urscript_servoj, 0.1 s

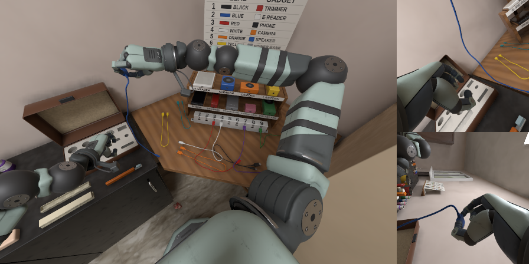R joints 138 58 56 111 -8 -18 -101, 513 -79 1246, 66 57 -49, -18 75 63, 6, tips 14 25 91, 15 50 92, 6 38 52, -9 36 47. L joints 71 41 122 123 63 43 -52, 521 51 998, 31 -28 -91, -87 31 -39, 11, tips 14 -22 91, 14 -56 92, 6 -36 62, -9 -34 55. Torso joints 709. Base. Head -35 52. Camera 116 -44 1436, 51 -35 -78, -57 -82 0
servoj([2.4086, 1.0126, 0.9715, 1.9443, -0.1479, -0.3119, -1.7674]) # right
rq_move(237) # right
set_thumb([0.014, 0.025, 0.091]) # right
set_index([0.015, 0.050, 0.092]) # right
set_middle([0.006, 0.038, 0.052]) # right
set_ring([-0.009, 0.036, 0.047]) # right
servoj([1.2318, 0.7172, 2.1375, 2.1386, 1.1049, 0.7487, -0.9163]) # left
rq_move(219) # left
set_thumb([0.014, -0.022, 0.091]) # left
set_index([0.014, -0.056, 0.092]) # left
set_middle([0.006, -0.036, 0.062]) # left
set_ring([-0.009, -0.034, 0.055]) # left
set_torso([0.709])
set_base([0.000, 0.000, 0.0000])
set_head([-0.6049, 0.8989])

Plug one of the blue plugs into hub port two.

servoj([2.2710, 1.0514, 1.1703, 1.9484, -0.0291, -0.3122, -1.8147]) # right
rq_move(255) # right
set_thumb([0.015, 0.034, 0.087]) # right
set_index([0.016, 0.043, 0.088]) # right
servoj([1.2285, 0.7180, 2.1368, 2.1386, 1.1001, 0.7504, -0.9208]) # left
rq_move(217) # left
set_middle([0.006, -0.037, 0.061]) # left
set_torso([0.710])
